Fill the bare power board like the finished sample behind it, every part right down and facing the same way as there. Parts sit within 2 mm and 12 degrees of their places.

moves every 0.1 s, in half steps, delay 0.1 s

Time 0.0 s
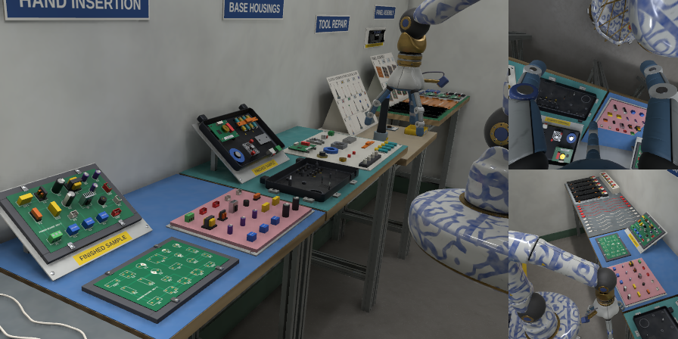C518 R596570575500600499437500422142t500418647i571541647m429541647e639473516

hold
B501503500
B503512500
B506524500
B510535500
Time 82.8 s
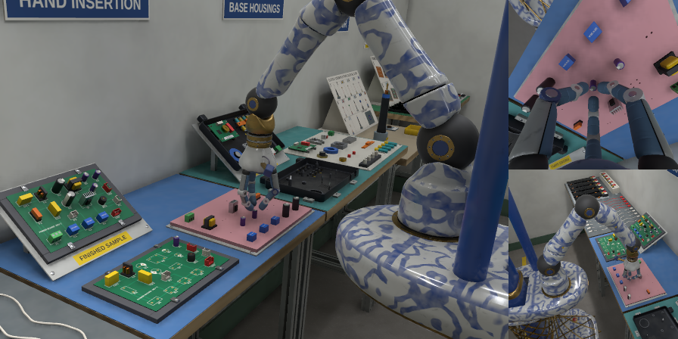C518 R504618540500600499403500524017t500483647i514508647m486509647e547492511

R500522500t500505500i495497500m504497500
R500514500t500505500m504497500
R500508498t500505500i495497500m505497500
Rt500502499i497498498m502499498
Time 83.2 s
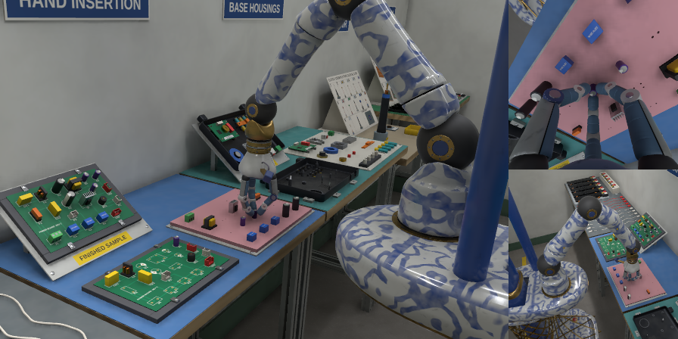C518 R504622540500600499403500524010t500487647i511506647m489507647e546494513

R500502500t500503498i495497497m505497497
hold
hold
Ri496498498
R500498500
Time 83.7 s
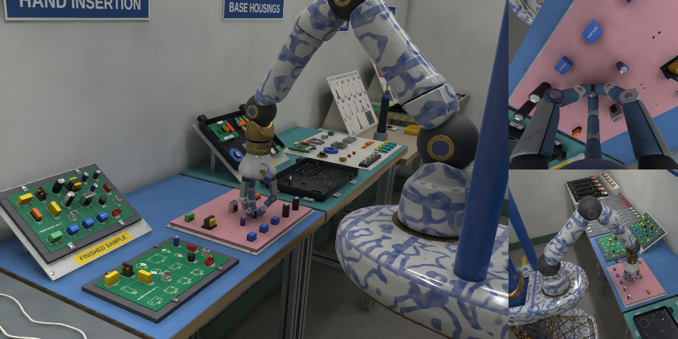C518 R504622539500600499403500524009t500487647i510506647m489506647e545494513

R500492500
R500486498500502500500
R494472490500508500500
R485460479500518500500
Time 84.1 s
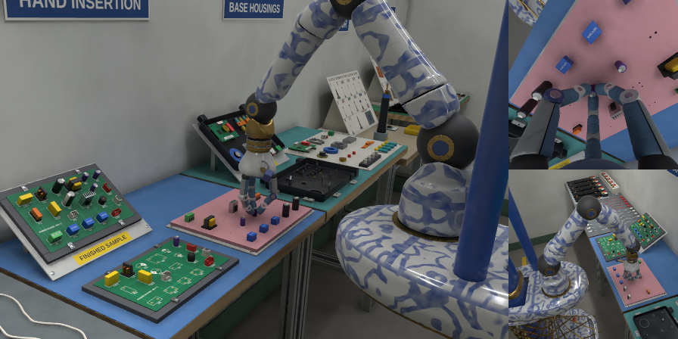C518 R504619539500600499404500527009t500487647i510506647m489506647e547493511

R468460457500536500500
R453470440500552500500
R439482423500566498500
R432492413500576500500e461510430
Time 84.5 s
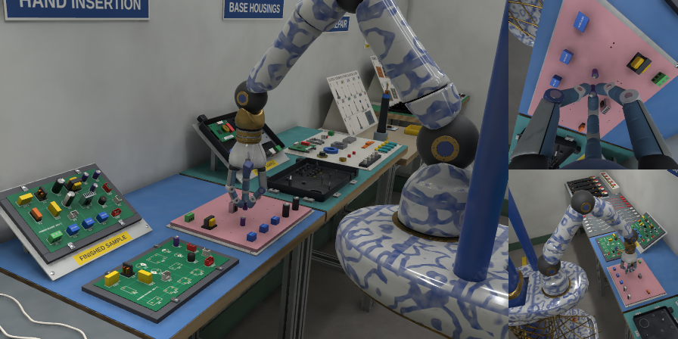C518 R495612527500600499419501558009t500487647i510506647m489506647e544491500

R432500407500580500500
R430500407500580500500
R430500407500580500500
R430500409500578502500
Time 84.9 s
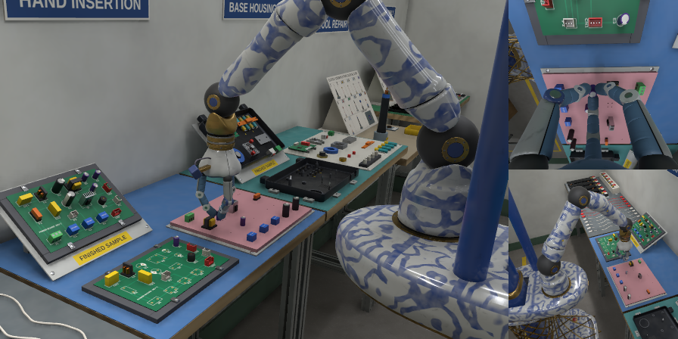C518 R480612507501600499464501593009t500487647i510506647m489506647e536495485

R434506411500576502500
R438514417500572500500
R451526432500560500500
R464532452500542502500
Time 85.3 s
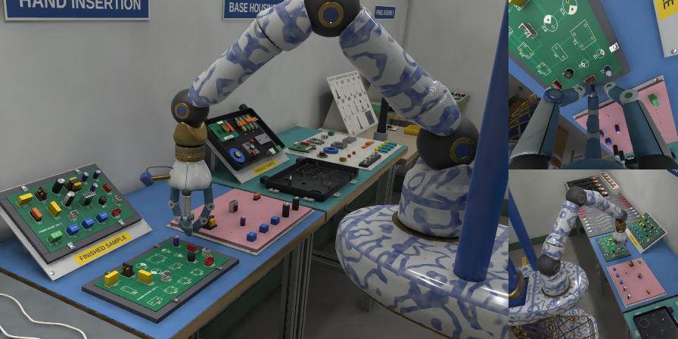C518 R468616490502600499514500599009t500487647i510506647m489506647e529503473

R481528473500524502500
R492518490500510502500
R500510498
hold
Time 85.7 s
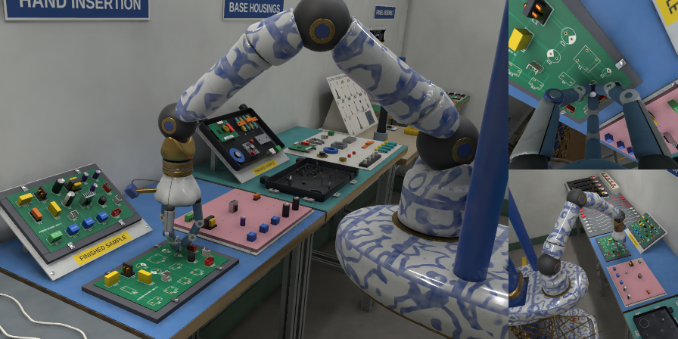C518 R465620486501600500525500597009t500487647i510506647m489506647e526506470

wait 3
Ri497497498m503497498
hold
hold
R498502502
R498504502498498500500
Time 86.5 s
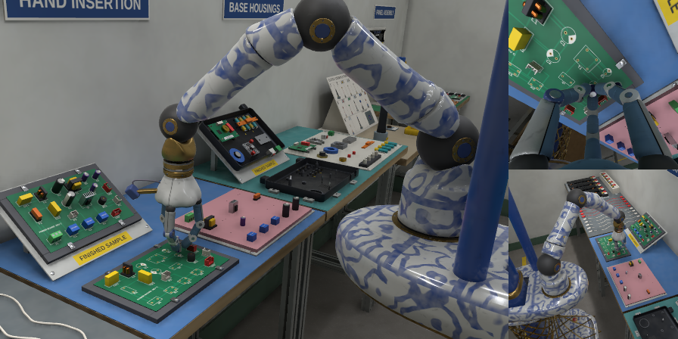C518 R465620486501600499525500597009t500487647i511505647m488505646e526506470

R498508502
R500508500
R500506500i496498498m504499498
hold
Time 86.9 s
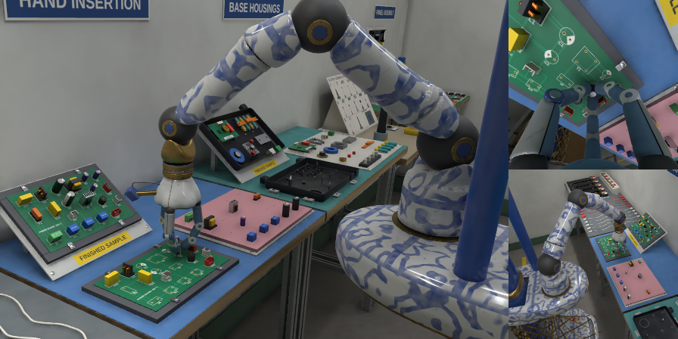C518 R465622486501600499524501597009t500488647i511505647m489505646e525507471

hold
hold
R502502500
R502504500i497499499m503498499
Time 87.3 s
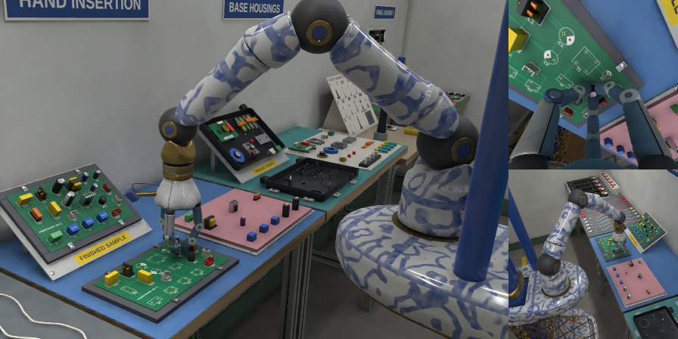C518 R465622486501600499524501597009t500488647i511505647m489506646e525507471

Rt500501500i499500500m501499500
Rt500499500i501500500m499500500
R500500500t500498500i501500500m499501500
Rt500498500i502501500m498501500
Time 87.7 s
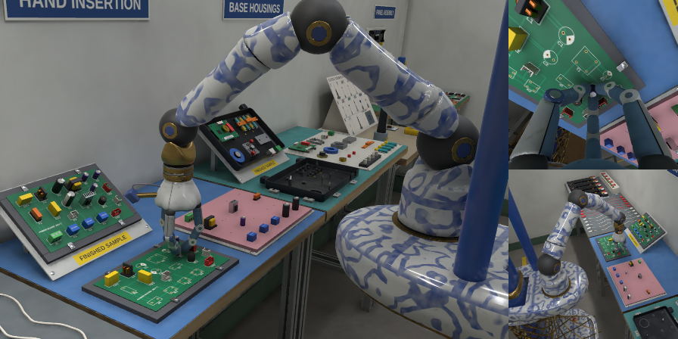C518 R465622486501600499524501597011t500487647i511506647m488506647e525507471

Rt500498500i502501500m498501500
Ri503502500
Ri502501500m500501500
hold
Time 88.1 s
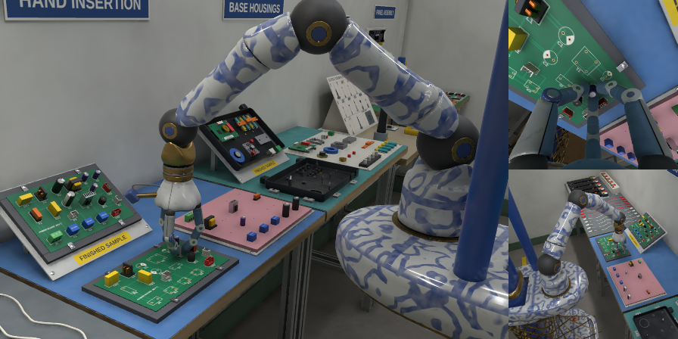C518 R465622486501600499524501597015t500484647i514507647m486508647e525507471

Ri500501500
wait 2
R500488500
R502474502
R506458510500496500500
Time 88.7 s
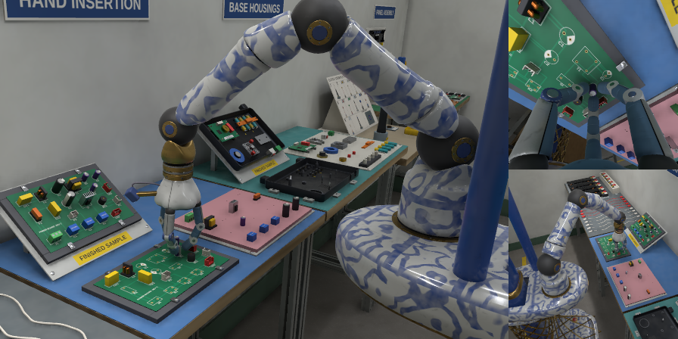C518 R465620487501600499524501597016t500484647i514508647m487508647e526506471

R515452521500492500500t500499500m499500500
R532468541500486500500
R547488558500480500500
R559498574500474500500
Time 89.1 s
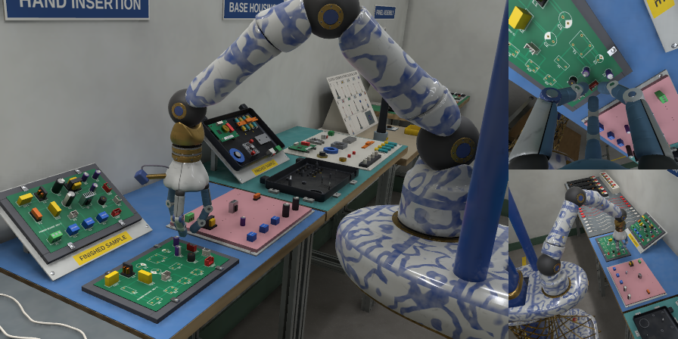C518 R471614494500600499515501599017t500483647i514508647m486508647e531499476

R568498583500470500500
R572500585502468498500
R572500587502468498500
R570502583500470498500
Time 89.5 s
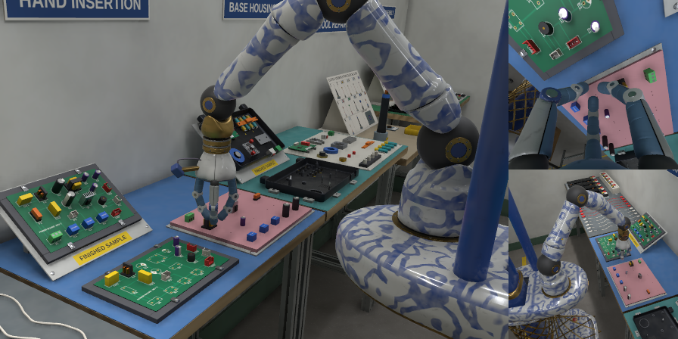C518 R485613512500600499492501600017t500483647i514508647m486508647e537494486

R565504579500472500500
R551512564500476500500
R536520544500482500500
R521520525
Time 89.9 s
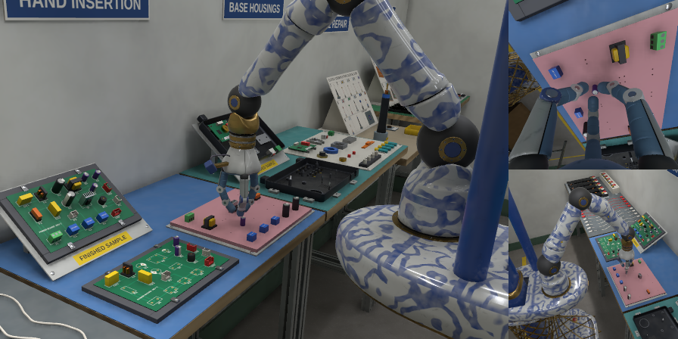C518 R496616526500600499475501597017t500483647i514508647m486508647e541492496

R508514510502496498500
R502508502
hold
hold
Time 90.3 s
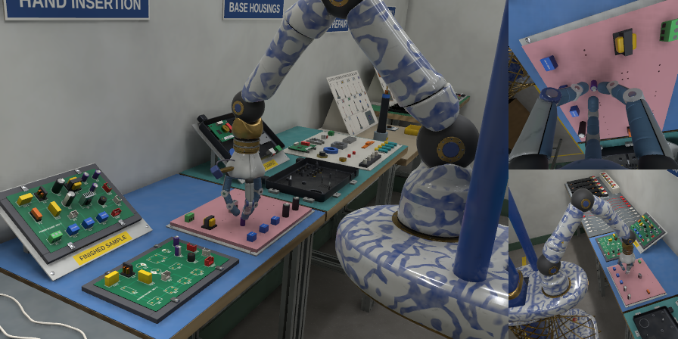C518 R498618527501600499473501596017t500483647i514508647m486508647e540493497

R500498500
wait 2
R500510500500502500500
R500520500500504500500t500503500i497498500m503498500
R500522500t500505500i495497500m505497500
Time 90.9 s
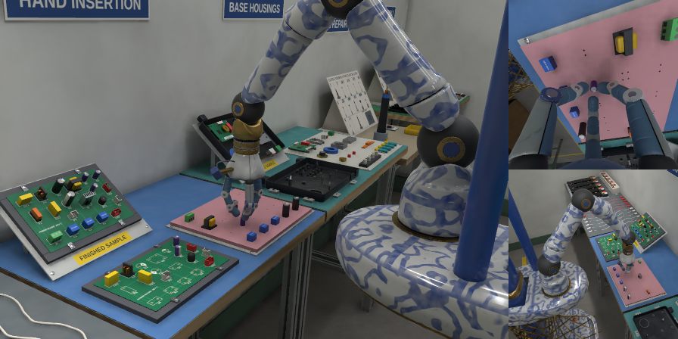C518 R497620527501600499474501597016t500484647i514508647m486508647e539494497

R500516500t500505500i495497500
Rt500505500i494497500m505497500
Rt500502499i496498498m504498498
Rt500503497i495497496m505497496
Ri495497496
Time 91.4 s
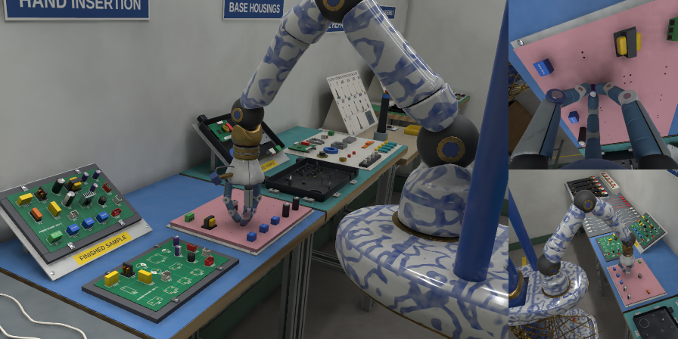C518 R497622527501600499475501597009t500487647i510506648m489506648e538495498

Rt500504498
Rm505498498
hold
R500494500
